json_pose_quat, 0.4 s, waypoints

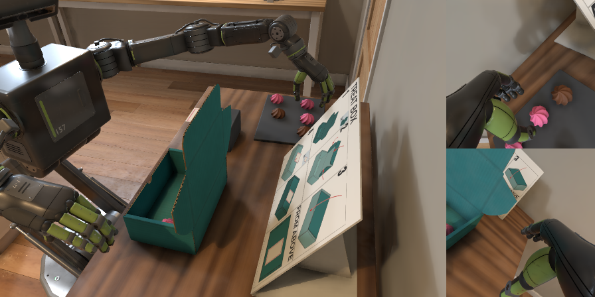R 483 -332 185, 20 7 -98, 93 30 21, 96, tips 15 -12 123, 21 106 124, 4 106 125, -13 107 122, -28 104 102. L 675 385 89, 1 -1 -100, -100 5 -1, 60, tips 15 -9 124, 21 -84 126, 4 -84 126, -12 -85 121, -28 -87 109. Base. Camera 874 -539 636, -38 69 -62, 89 45 -5
{"right": {"position": [0.483, -0.332, 0.185], "rotation": [0.061, 0.584, 0.805, 0.086], "gripper": 0.096, "thumb": [0.015, -0.012, 0.123], "index": [0.021, 0.106, 0.124], "middle": [0.004, 0.106, 0.125], "ring": [-0.013, 0.107, 0.122], "little": [-0.028, 0.104, 0.102]}, "left": {"position": [0.675, 0.385, 0.089], "rotation": [0.002, 0.690, -0.724, 0.006], "gripper": 0.060, "thumb": [0.015, -0.009, 0.124], "index": [0.021, -0.084, 0.126], "middle": [0.004, -0.084, 0.126], "ring": [-0.012, -0.085, 0.121], "little": [-0.028, -0.087, 0.109]}, "base": [0.000, 0.000, 0.000]}

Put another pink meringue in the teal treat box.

{"left": {"position": [0.674, 0.384, 0.056], "rotation": [0.002, 0.693, -0.721, 0.006], "middle": [0.004, -0.085, 0.126]}}
